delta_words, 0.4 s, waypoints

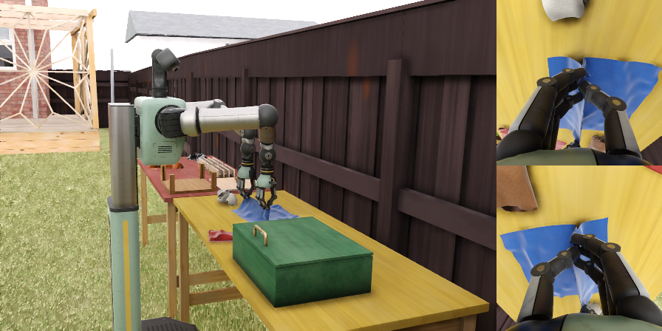R 87 556 2050, -2 100 -1, -91 -2 -41, 0, tips 0 -9 145, 23 -2 145, 0 8 147, -23 -3 145. L -4 556 2244, -4 100 -1, 91 4 42, 0, tips 0 9 145, 23 1 145, 0 -8 148, -23 2 145. Base. Camera 634, 0 18 98, 100 -1 0

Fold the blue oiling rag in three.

R right 36 up 2 away 16 tipleft 1 open 1t500506497i500500500m500494498r500499500 L right 35 up 2 away 16 tipaway 0t500492497i500500500m500510496r500500500 B500500500
